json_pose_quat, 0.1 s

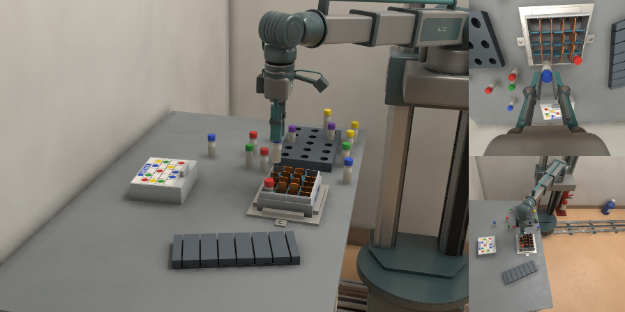R 700 -424 158, 0 0 -100, 100 -3 0, 19. Base. Camera 1866 -237 635, -88 -22 -41, -24 97 0
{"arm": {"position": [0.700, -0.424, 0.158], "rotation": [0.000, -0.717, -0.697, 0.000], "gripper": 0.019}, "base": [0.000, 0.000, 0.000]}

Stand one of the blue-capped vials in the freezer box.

{"arm": {"position": [0.700, -0.424, 0.153], "gripper": 0.014}}
